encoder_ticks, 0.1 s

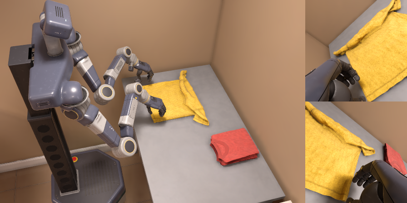R joints 26 44 -79 104 11 -93 64, 476 -50 896, 0 0 -100, 100 -8 0, 34, tips 15 22 125, 21 71 125, 4 71 125, -12 72 122, -27 74 110. L joints -54 55 94 111 -23 -80 -61, 475 226 895, 0 0 -100, -100 9 0, 34, tips 14 -22 124, 21 -72 125, 4 -71 125, -13 -72 122, -28 -74 109. Torso joints 598. Base. Camera 195 -1142 2180, 16 67 -73, 97 -23 0
2345,2549,1152,3229,2173,992,2778,34,15,22,125,21,71,125,4,71,125,-12,72,122,-27,74,110,1433,2673,3122,3311,1785,1137,1354,34,14,-22,124,21,-72,125,4,-71,125,-13,-72,122,-28,-74,109,598,0,0,2048

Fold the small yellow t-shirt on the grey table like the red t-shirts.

2364,2529,1116,3198,2151,1041,2786,35,15,22,125,21,71,125,4,71,125,-12,72,122,-27,74,110,1422,2645,3158,3277,1822,1180,1352,35,15,-22,124,21,-72,125,4,-71,125,-13,-71,122,-28,-74,109,597,0,0,2048
